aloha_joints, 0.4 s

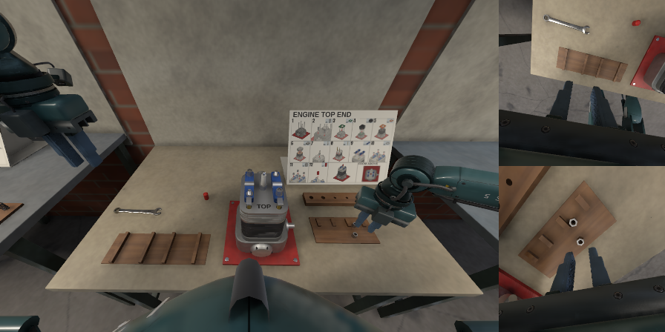R joints 102 75 -119 121 -97 73 -103, 362 -336 81, 1 0 -100, -52 -85 0, 22. L joints 107 70 -80 111 107 -112 -135, 374 331 317, -1 0 -100, 0 -100 0, 29. Torso joints 352. Base. Head 0 41. Camera 113 0 528, 75 0 -66, 0 -100 0
[1.868, 1.224, -1.389, 1.944, 1.859, -1.959, -2.350, 0.26, 1.778, 1.317, -2.076, 2.104, -1.691, 1.282, -1.801, 0.20, 0.352, 0.000, 0.000, 0.000, -0.001, 0.719]

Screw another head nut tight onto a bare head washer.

[1.867, 1.224, -1.390, 1.944, 1.859, -1.959, -2.350, 0.26, 1.752, 1.287, -2.159, 2.070, -1.742, 1.182, -1.788, 0.20, 0.352, 0.000, 0.000, 0.000, -0.002, 0.719]
